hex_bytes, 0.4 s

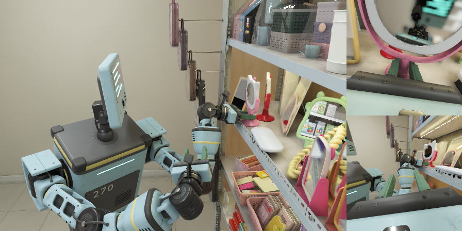R 69 423 776, 19 -19 96, 94 -25 -23, 50. L 343 429 1111, 98 16 13, 13 3 -99, 25. Camera 1795, 0 36 93, 100 1 0

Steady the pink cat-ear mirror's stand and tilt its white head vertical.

8008008008008008008B67FD8017FE8017FD7F26BD
